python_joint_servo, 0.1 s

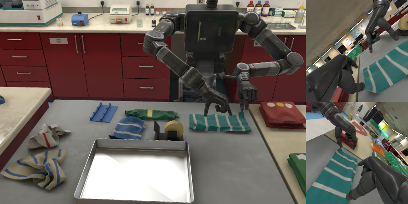R joints 89 20 -103 59 136 -48 -66, 582 -14 879, 2 15 -99, 11 98 15, 67, tips 15 -9 124, 15 102 125, 7 44 74, -10 41 66, -22 39 59. L joints 50 42 -78 120 -17 -76 85, 507 123 869, 57 0 -82, -82 1 -57, 33, tips 15 -13 124, 15 -80 126, 6 -44 74, -10 -41 66, -22 -39 59. Torso joints 276. Base. Camera 1579 -262 1520, -86 -4 -51, -5 100 0
right.servo_j([1.556, 0.352, -1.792, 1.037, 2.371, -0.842, -1.144])
right.gripper.move(0.067)
right.move_thumb(0.015, -0.009, 0.124)
right.move_index(0.015, 0.102, 0.125)
right.move_middle(0.007, 0.044, 0.074)
right.move_ring(-0.010, 0.041, 0.066)
right.move_little(-0.022, 0.039, 0.059)
left.servo_j([0.874, 0.729, -1.368, 2.101, -0.304, -1.325, 1.483])
left.gripper.move(0.033)
left.move_thumb(0.015, -0.013, 0.124)
left.move_index(0.015, -0.080, 0.126)
left.move_middle(0.006, -0.044, 0.074)
left.move_ring(-0.010, -0.041, 0.066)
left.move_little(-0.022, -0.039, 0.059)
torso.move(0.276)
base.move(0.000, 0.000, 0.000)

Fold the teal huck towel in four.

right.servo_j([1.555, 0.215, -1.824, 0.864, 2.333, -0.966, -1.185])
right.gripper.move(0.072)
right.move_thumb(0.015, -0.012, 0.123)
right.move_index(0.015, 0.106, 0.124)
right.move_middle(0.006, 0.044, 0.073)
right.move_little(-0.021, 0.039, 0.059)
left.move_ring(-0.010, -0.040, 0.065)
left.move_little(-0.021, -0.040, 0.059)
